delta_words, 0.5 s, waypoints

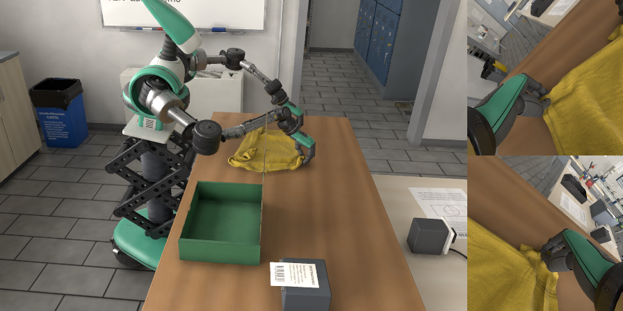R 287 775 1346, -1 100 0, 99 1 -14, 0, tips 18 52 119, 21 61 127, 4 53 124, -13 49 122, -28 51 109. L 282 772 1612, 1 100 1, -98 1 21, 0, tips 19 -48 121, 22 -60 127, 4 -54 125, -13 -49 122, -28 -52 110. Base. Camera 1597, 0 49 87, 100 -1 0

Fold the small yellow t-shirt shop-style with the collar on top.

R left 2 up 5 near 2 cw 1t503526483i498470486m500491496r500501500l500500500 L right 6 up 4 away 26 cw 2t503469481i497530486m501511494r500501500l500501500 B500500500
